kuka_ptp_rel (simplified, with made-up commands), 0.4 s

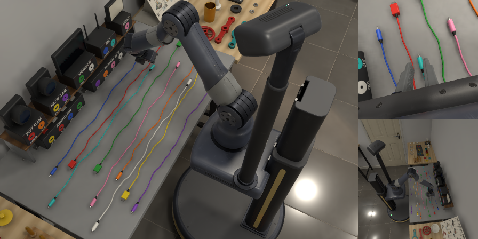R joints 10 48 83 -39 50 105, 540 -192 68, 0 -49 -87, -100 -1 1, 21. Torso joints 488. Base. Camera -123 783 1320, 26 -50 -83, -88 -47 0

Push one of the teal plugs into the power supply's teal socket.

PTP_REL {A1 0.26, A2 0.31, A3 -0.31, A4 -0.05, A5 -0.12, A6 -0.20}
